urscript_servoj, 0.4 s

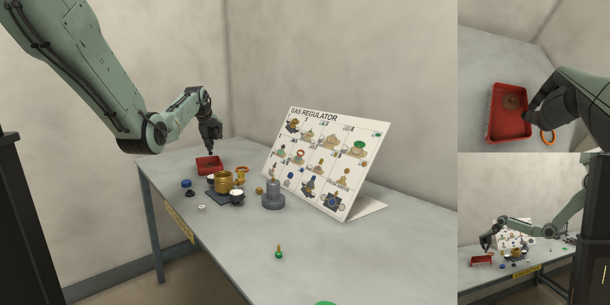R joints -74 31 74 -2 -65 3, 260 691 915, 1 4 -100, 32 95 4, 0, tips 19 46 148, 22 67 150, 8 53 77, -14 51 68. Torso joints 708. Base. Camera 365 -385 1235, -3 95 -31, 100 1 -6
servoj([-1.2987, 0.5346, 1.2836, -0.0371, -1.1308, 0.0573])
rq_move(255)
set_thumb([0.019, 0.046, 0.148])
set_index([0.022, 0.067, 0.150])
set_middle([0.008, 0.053, 0.077])
set_ring([-0.014, 0.051, 0.068])
set_torso([0.708])
set_base([0.000, 0.000, 0.0000])

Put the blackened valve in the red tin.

servoj([-1.3036, 0.5364, 1.2170, -0.0403, -1.0479, 0.0591])
set_thumb([0.021, 0.058, 0.145])
set_index([0.024, 0.056, 0.146])
set_middle([0.008, 0.053, 0.076])
set_ring([-0.014, 0.050, 0.068])
